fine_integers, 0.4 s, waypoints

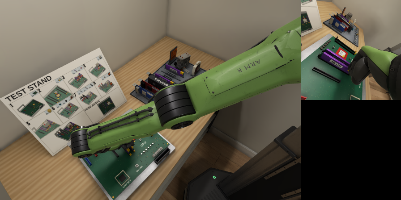R 429 -418 76, -5 7 -100, -98 -19 4, 0, tips 21 44 80, 17 52 126, 7 43 74, -10 40 67. Base. Camera 482 -114 730, -32 -54 -78, -86 51 0
42857,-41819,7589,-23989,19862,1321,0,2125,4394,8042,1675,5154,12554,659,4343,7434,-1027,4008,6662,0,0,0

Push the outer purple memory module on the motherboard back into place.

42950,-41721,7175,-23941,19813,1286,0,2150,4447,8109,1689,4888,12511,661,4343,7425,-1028,4008,6653,1,-2,3
